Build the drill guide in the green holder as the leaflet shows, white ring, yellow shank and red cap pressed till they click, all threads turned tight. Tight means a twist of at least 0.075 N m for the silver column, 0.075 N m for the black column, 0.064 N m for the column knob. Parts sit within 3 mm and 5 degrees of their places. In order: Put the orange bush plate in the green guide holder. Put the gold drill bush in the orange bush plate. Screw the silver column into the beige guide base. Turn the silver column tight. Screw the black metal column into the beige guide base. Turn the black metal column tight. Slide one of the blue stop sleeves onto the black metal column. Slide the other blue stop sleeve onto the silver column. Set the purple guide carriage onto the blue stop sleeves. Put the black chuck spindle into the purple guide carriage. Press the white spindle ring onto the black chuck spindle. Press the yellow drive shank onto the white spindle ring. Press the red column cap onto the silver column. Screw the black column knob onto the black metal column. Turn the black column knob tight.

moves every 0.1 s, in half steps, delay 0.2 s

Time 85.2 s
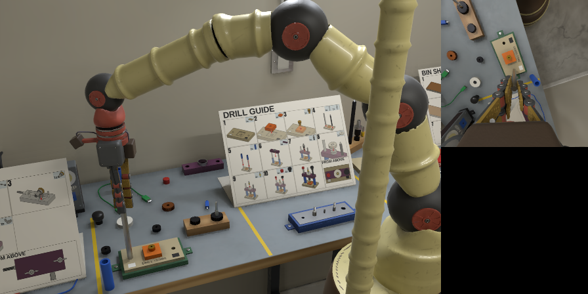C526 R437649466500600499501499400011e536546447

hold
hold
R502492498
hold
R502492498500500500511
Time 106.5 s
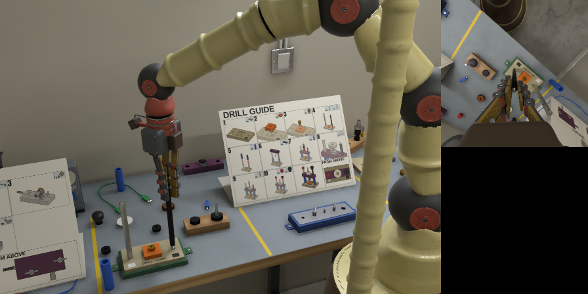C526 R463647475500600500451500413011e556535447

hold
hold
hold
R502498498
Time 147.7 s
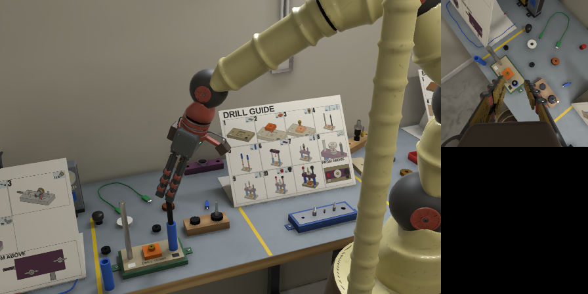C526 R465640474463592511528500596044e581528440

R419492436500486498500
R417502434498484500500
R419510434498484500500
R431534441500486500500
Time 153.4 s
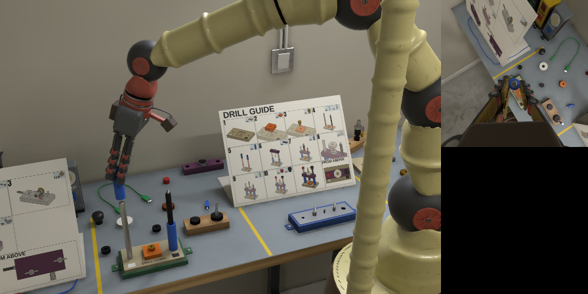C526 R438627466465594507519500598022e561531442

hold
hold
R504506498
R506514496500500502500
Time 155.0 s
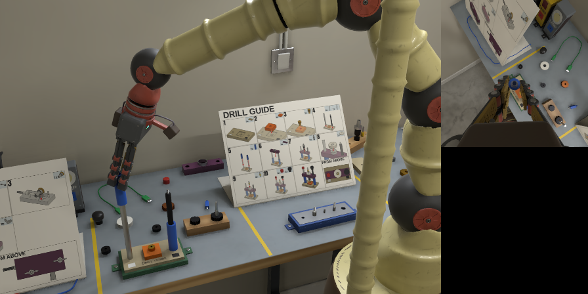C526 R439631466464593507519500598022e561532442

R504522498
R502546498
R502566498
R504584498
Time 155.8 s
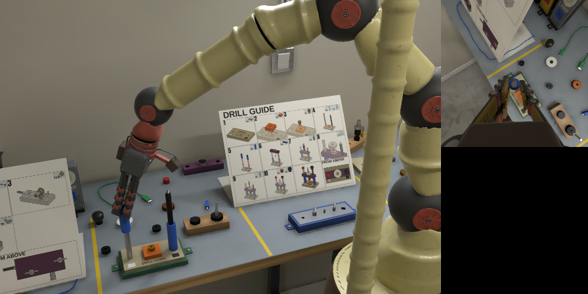C526 R438651466465593507520500598022e554536443

R504566498
R504544498
R504524500
R504506500
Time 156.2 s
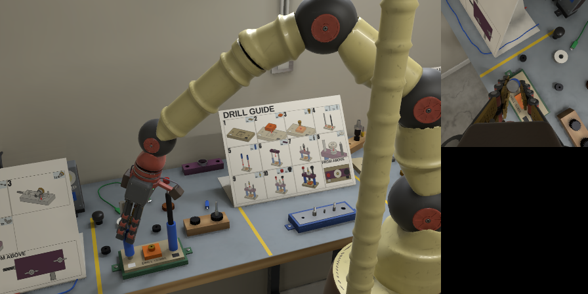C526 R439670466465593507520500598022e547542445

R504500498
hold
hold
R504498500500500500512
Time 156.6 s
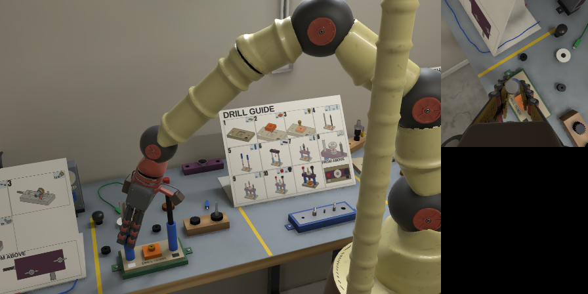C526 R439672466464593507520500598022e545543445

hold
hold
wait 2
R502498498
hold
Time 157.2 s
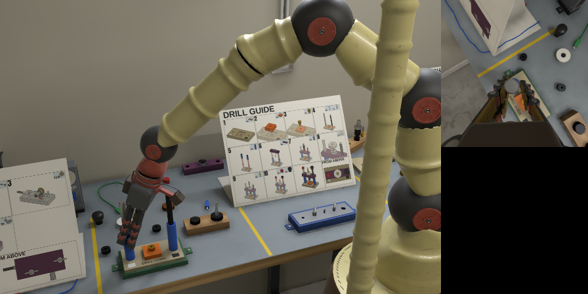C526 R439672466464593507519500598025e545543445

hold
hold
hold
R502484500500500500519
R502468500
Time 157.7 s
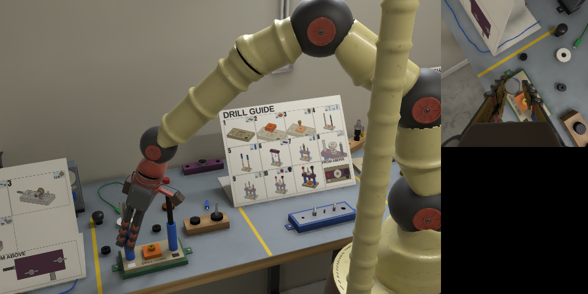C526 R439673466464593507520500598034e545544445

R502442500
R504422498
R502402498
R502394498
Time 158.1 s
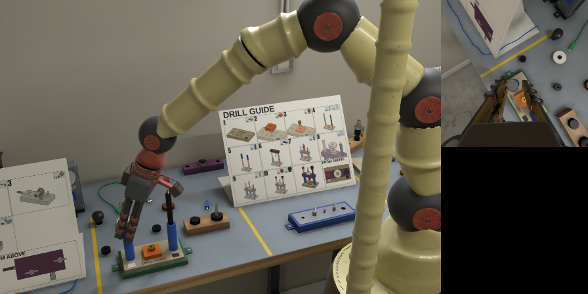C526 R439665466464593507520500598034e548541445

R502388502
R505394510500498498500
R516418543504496496500
R526448579508492496500
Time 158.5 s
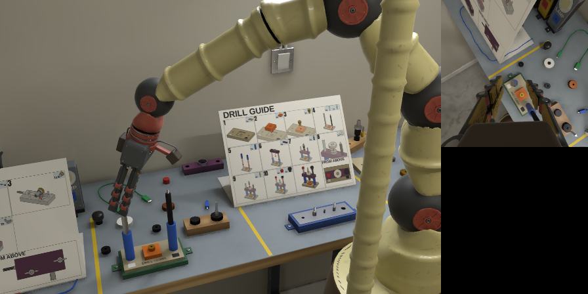C526 R439643466464593507519500598053e557535443

R535478600510490496500
R537496604510490496500
R539510602510490496500
R539516600512490497500
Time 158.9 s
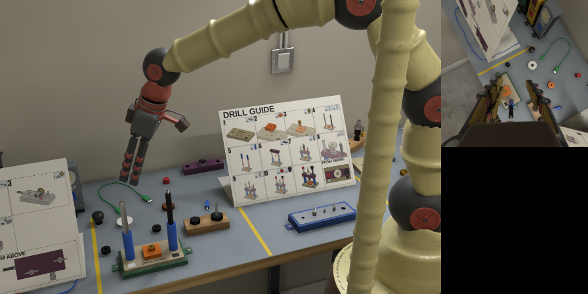C526 R444634483466593510513494599053e562532446

R537518600512492495500
R537516600512492495500
R537518602512490497500
R537518602512490497500
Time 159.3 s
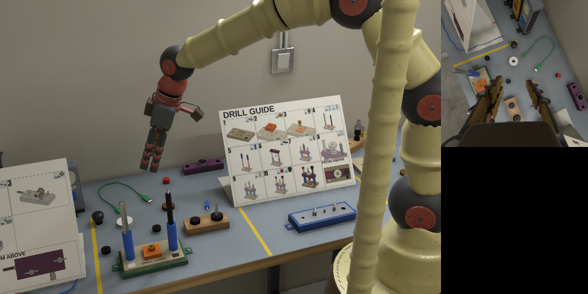C526 R451637502468594514506488599053e562533452

R537518602512490495500
R537516602512490495500
R537518600512492495500
R537516600510492495500
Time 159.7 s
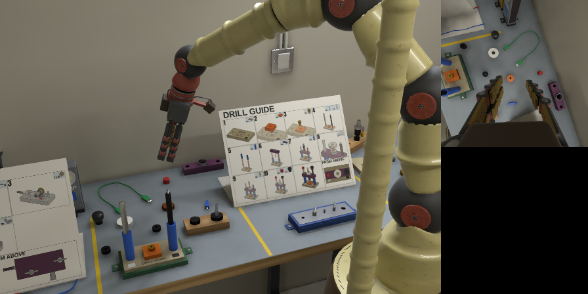C526 R458641525469593518498480598053e561535459

R537518600510490493500
R537518602508490492500
R537518600503490488500
R537520600499490484500
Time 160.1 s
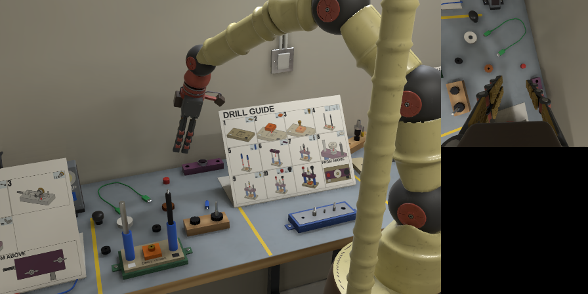C526 R466646549473593523488473596053e559539469

R537528598493490480500
R535536594487490477500
R532554582485492477500
R529570568485492479500
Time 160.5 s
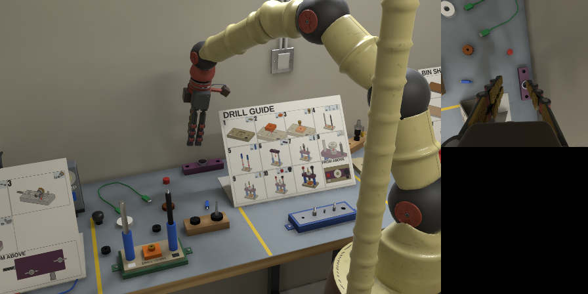C526 R473651568481596518479478595053e554547483

R524576549489494483500
R516568535493496488500
R511550517496498494500
R506528504
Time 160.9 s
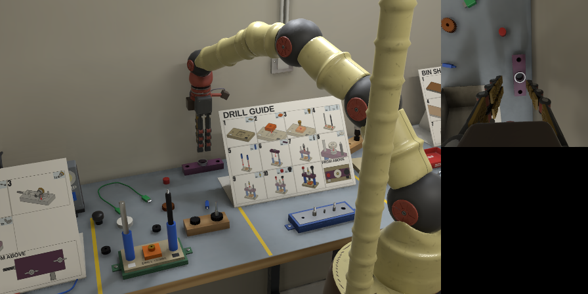C526 R479667585497600505471494595053e546564501

R504510498
hold
hold
R500504504
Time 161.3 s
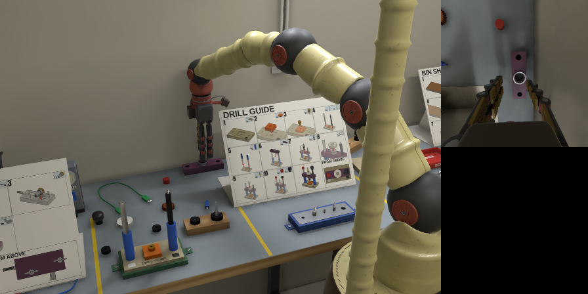C526 R480673586499600504470496595053e544570505

R498514508
R497528512
R497542514
R500550510
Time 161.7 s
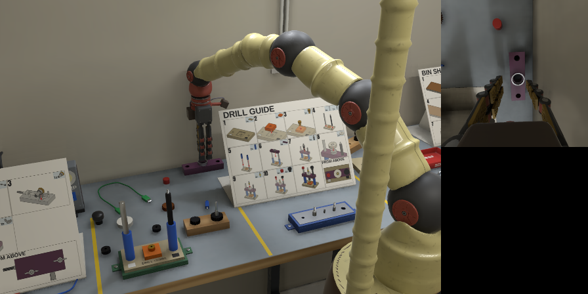C526 R479676587499600504470496595053e543572506

R502550502
R502536498
R502520496
R502506498
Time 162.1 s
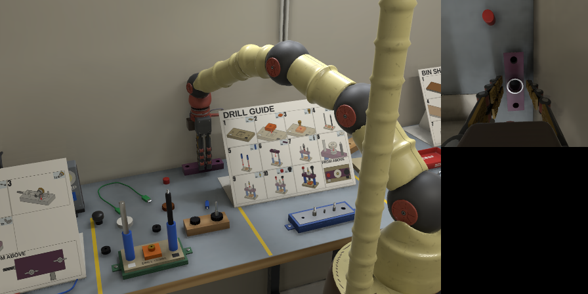C526 R478687589499600504470496595053e541578509

R504500498
hold
hold
R502496498500502500478
hold
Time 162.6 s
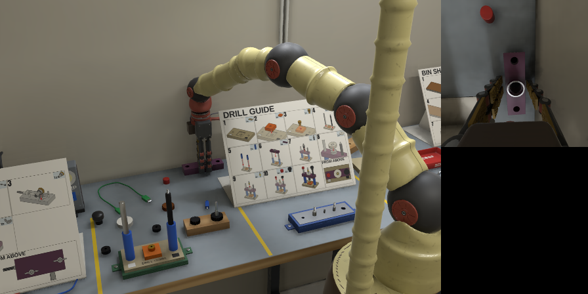C526 R478689589498600504470495595053e541579509

R502496498500500500500
hold
hold
hold
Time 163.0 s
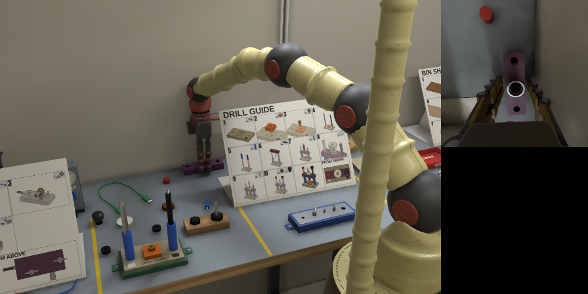C526 R478689589499600504471496596053e540579510

hold
hold
hold
hold
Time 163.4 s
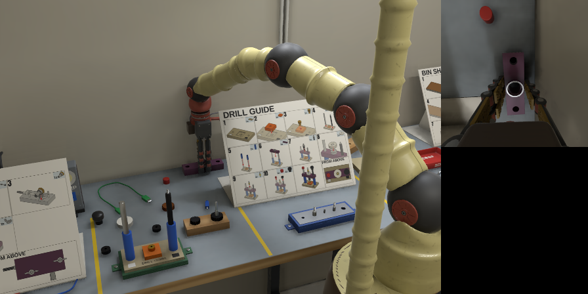C526 R478689589499600504471496595042e540579510

hold
hold
R504490498
R504478500
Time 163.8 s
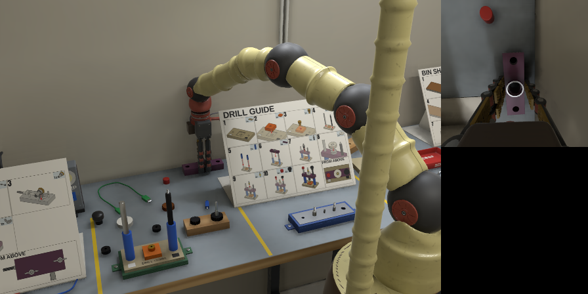C526 R478689589499600504471496595041e540579510

R502452500
R500426498
R498404492502500502500
R493394486504500504500
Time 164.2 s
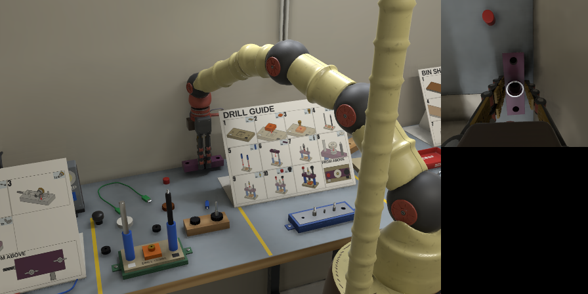C526 R478683589499600504471496595041e541578509

R482396469509500510500
R468408450515500517500
R461418438517498521500
R459422432517498521500
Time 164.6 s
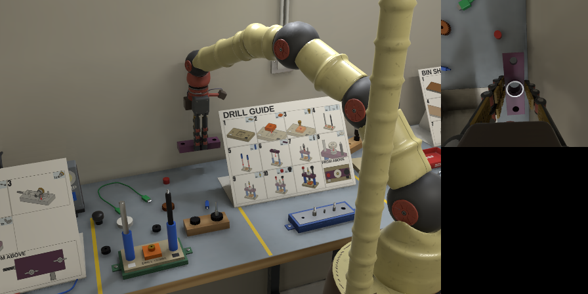C526 R475664585493599509471489595041e545566502

R458438424515500521500
R456454416513500519500
R456464410507498514500
R459466406503498512500
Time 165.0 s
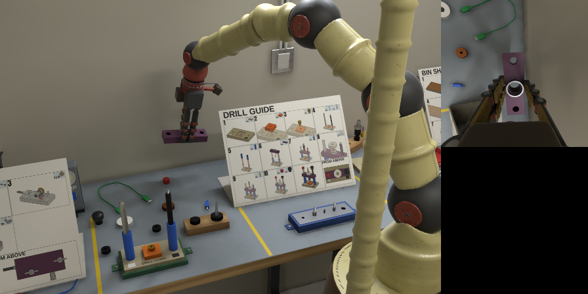C526 R465650569478595522474472592041e551550485

R463468402498498508500
R469468400496498504500
R471466400494498504500
R475468399492498504500
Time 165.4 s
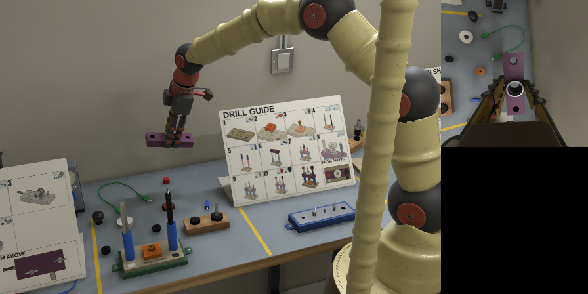C526 R456644549471593524475468591041e554542472

R479468399
R483468397494498502500
R485468395492498502500
R489468397492498502500
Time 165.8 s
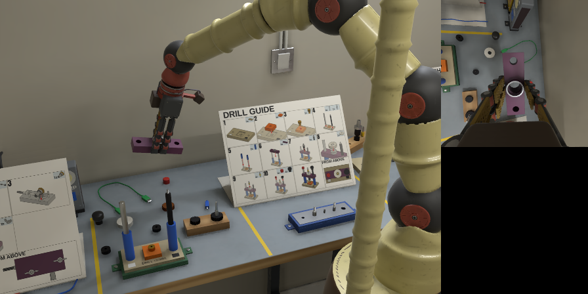C526 R450638527469593520474471592041e556538462

R495468398492498502500
R499468396
R503466394492498498500
R505468394490498494500
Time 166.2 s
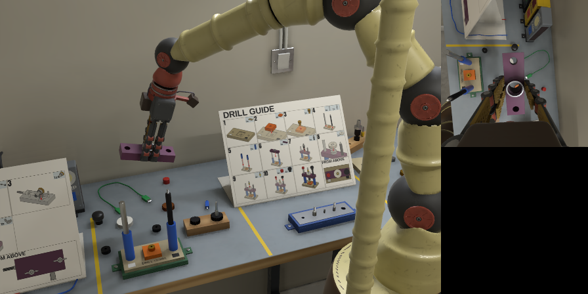C526 R448633508468593516474475593041e560534454

R509476394489500485500
R513484395489500479500
R517496397487498471500
R521510401486498467500
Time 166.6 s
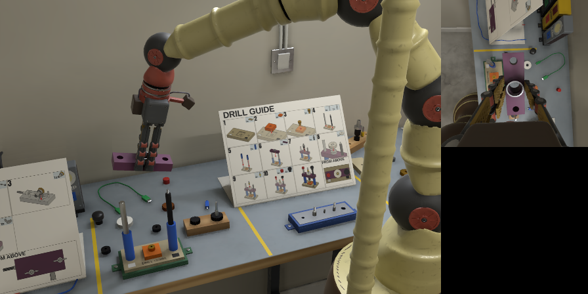C526 R449628483474596510472483594041e563531446

R520522417487500469500
R519530435489500475500
R514528463493500486500
R509522488
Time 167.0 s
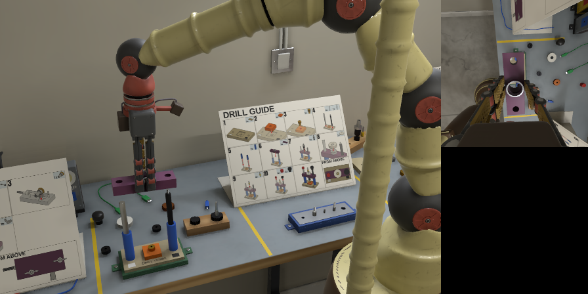C526 R452631463495600502470497595041e556533443

R504510500
R504502500500500500500
hold
hold
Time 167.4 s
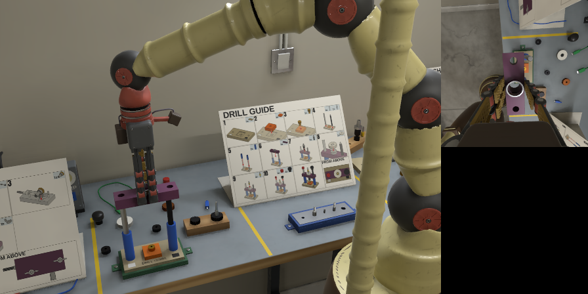C526 R453636461500600499469500595041e552535443

R500494506
R497494516
R495494530502500500500
R490496540
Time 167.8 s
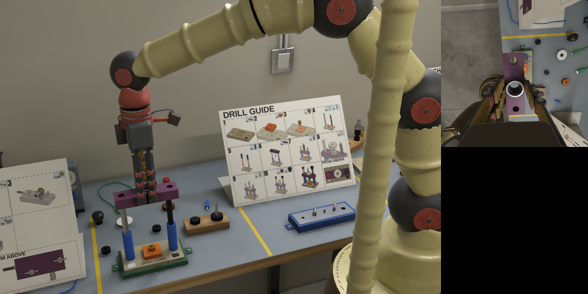C526 R453636461500600500469500595041e552535443

R490504538502500502500
R493514530
R497516516
R502512502
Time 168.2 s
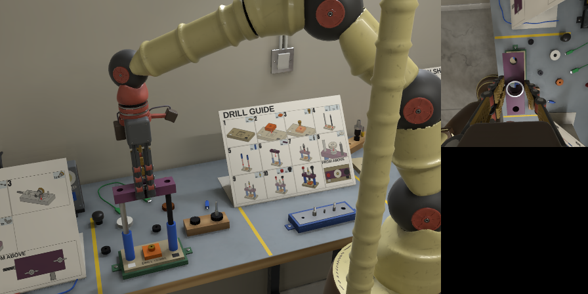C526 R450638469500600500469499595041e549536446

R504506498502500500500
R504500498
R504498498
hold
